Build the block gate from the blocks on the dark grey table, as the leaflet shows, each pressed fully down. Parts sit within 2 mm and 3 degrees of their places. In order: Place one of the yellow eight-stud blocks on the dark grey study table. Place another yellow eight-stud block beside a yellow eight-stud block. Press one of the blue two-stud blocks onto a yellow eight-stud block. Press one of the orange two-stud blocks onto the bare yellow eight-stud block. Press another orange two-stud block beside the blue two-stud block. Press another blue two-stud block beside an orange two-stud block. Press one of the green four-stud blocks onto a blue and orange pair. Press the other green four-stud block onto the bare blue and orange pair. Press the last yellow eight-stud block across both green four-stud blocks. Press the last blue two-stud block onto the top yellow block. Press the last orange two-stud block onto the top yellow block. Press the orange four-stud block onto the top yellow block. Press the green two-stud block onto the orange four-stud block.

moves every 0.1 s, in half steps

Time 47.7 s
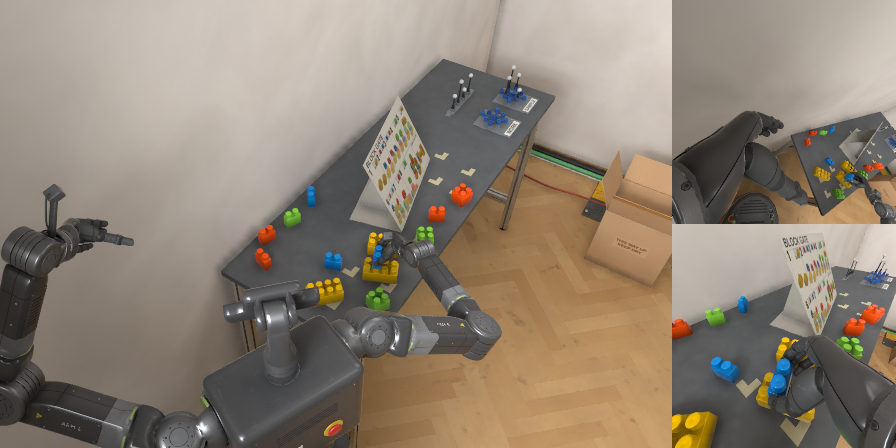C546 R534862560444582511518499598050t515513624i521578626m504579625r488572622l472574609e587821458 L386728460568558545569470434096t515512623i521394624m504394625r487393622l472396602e346761390

hold
hold
hold
R498500501498500499500
R496502501
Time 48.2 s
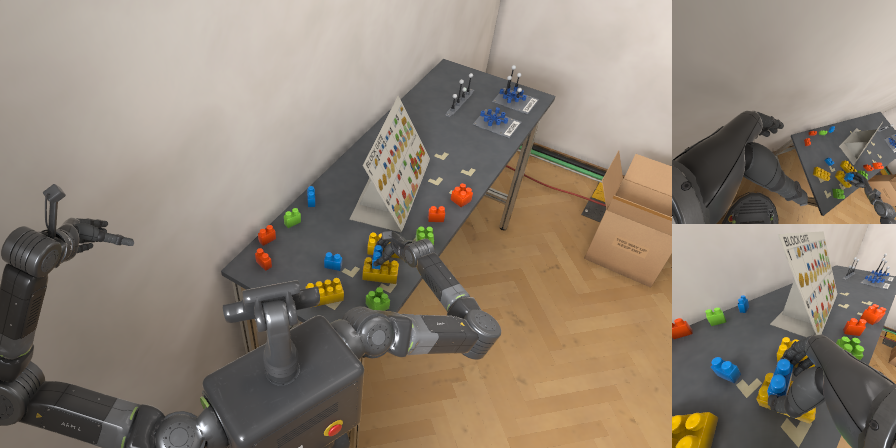C546 R534862561445583511518499598050t515513624i521578626m504579625r488572622l472574609e587821459 L386728459568558545569470434096t515512623i521394624m504394625r487393622l472396602e346761390

R496506501e502492507
R498508501e501496502
R498510499
R498512499
R501514498
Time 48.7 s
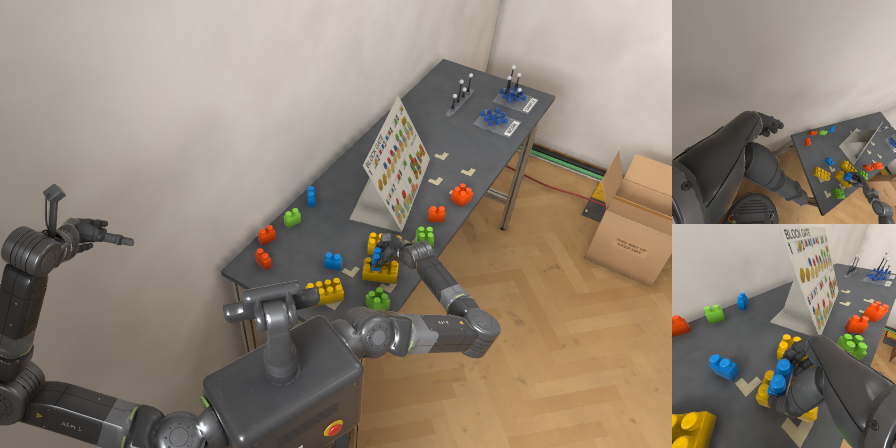C546 R534865561444583511518499598050t515513624i521578626m504579625r488572622l472574609e587820459 L386728460568558545569470434096t515512623i521394624m504394625r487393622l472396602e346761390

R502512499
R501508498
R499504498
R498504499
R498506499
